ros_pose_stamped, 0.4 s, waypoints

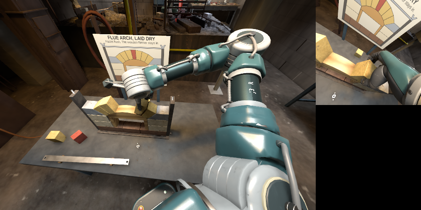R 472 -140 295, 3 7 -100, 81 -58 -2, 51, tips 15 13 125, 24 78 125, 6 78 125, -10 43 56, -22 42 51. Base. Camera 122 -41 682, 58 -32 -75, -48 -88 0
pose: {position: {x: 0.4719, y: -0.1396, z: 0.2952}, orientation: {x: -0.888, y: -0.457, z: -0.031, w: 0.025}}
gripper: {position: 0.0506}
thumb: {thumb_x: 0.0155, thumb_y: 0.0126, thumb_z: 0.1246}
index: {index_x: 0.0240, index_y: 0.0780, index_z: 0.1252}
middle: {middle_x: 0.0062, middle_y: 0.0783, middle_z: 0.1251}
ring: {ring_x: -0.0102, ring_y: 0.0429, ring_z: 0.0559}
little: {little_x: -0.0218, little_y: 0.0420, little_z: 0.0512}
base: {forward: 0.0000, left: 0.0000, turn_left: 0.000}

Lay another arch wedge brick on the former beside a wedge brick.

pose: {position: {x: 0.4733, y: -0.1392, z: 0.2834}, orientation: {x: -0.890, y: -0.453, z: -0.030, w: 0.026}}
gripper: {position: 0.0361}
thumb: {thumb_x: 0.0194, thumb_y: 0.0536, thumb_z: 0.1125}
index: {index_x: 0.0222, index_y: 0.0573, index_z: 0.1203}
middle: {middle_x: 0.0054, middle_y: 0.0574, middle_z: 0.1189}
ring: {ring_x: -0.0106, ring_y: 0.0424, ring_z: 0.0564}
little: {little_x: -0.0214, little_y: 0.0418, little_z: 0.0514}
base: {forward: -0.0001, left: 0.0001, turn_left: 0.000}
